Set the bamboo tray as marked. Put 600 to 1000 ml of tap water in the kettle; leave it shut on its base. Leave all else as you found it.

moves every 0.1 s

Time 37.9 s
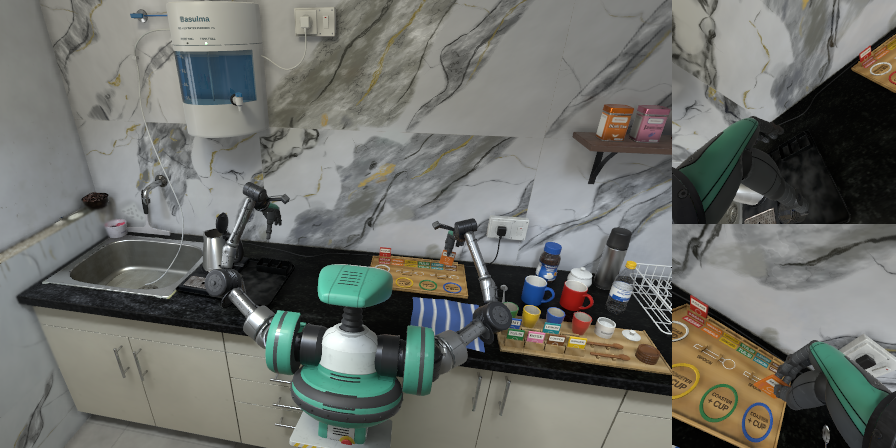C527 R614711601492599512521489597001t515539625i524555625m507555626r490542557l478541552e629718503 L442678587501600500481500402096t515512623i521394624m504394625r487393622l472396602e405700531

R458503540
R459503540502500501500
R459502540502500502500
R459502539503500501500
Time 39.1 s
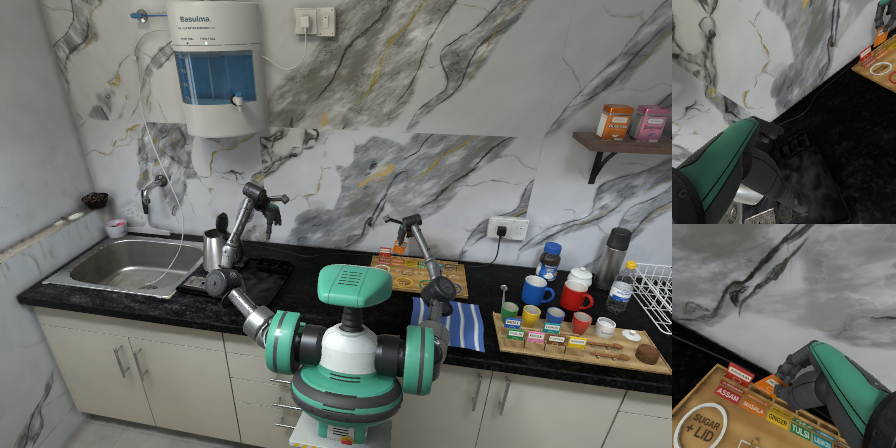C527 R574724642489598518520485597001t515539625i524555625m507555626r490542557l478541552e592714533 L441678588501600500481500402096t515512623i521394624m504394625r487393622l472396602e405700531

R500512504
hold
hold
hold
R501500500
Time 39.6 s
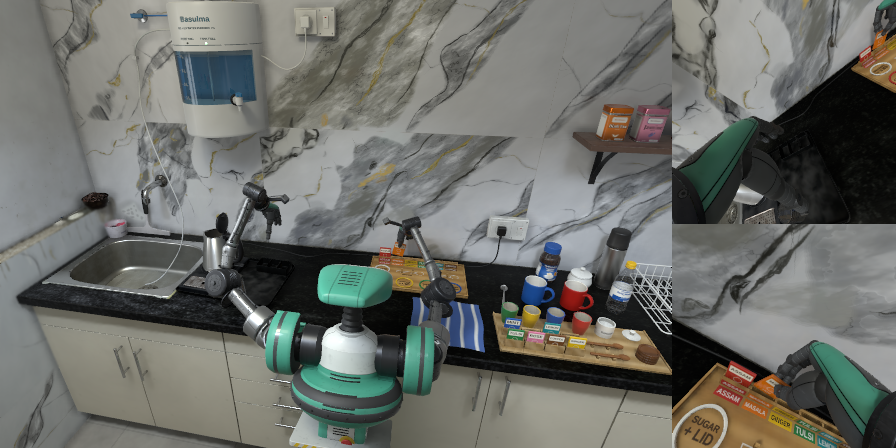C527 R574726643489598519521484597001t515539625i524555625m507555626r490542557l478541552e592716533 L441678587501600500481500402096t515512623i521394624m504394625r487393622l472396602e405700531

R501502500
R500504501500499500500
R500506501
R500507501500499500500
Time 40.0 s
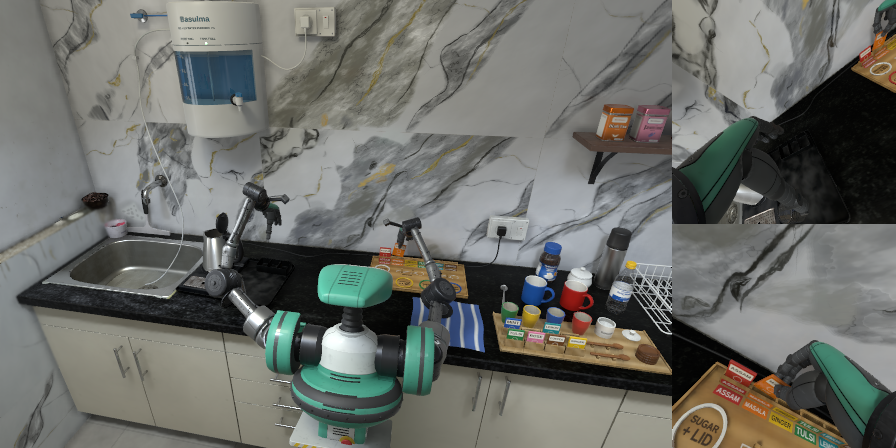C527 R574728643488598518520484597001t515539625i524555625m507555626r490542557l478541552e592717534 L441678587501600500481500402096t515512623i521394624m504394625r487393622l472396602e405700531

R502506499e506501498
R505505499
R504504499500500498500
R498507500499501494500
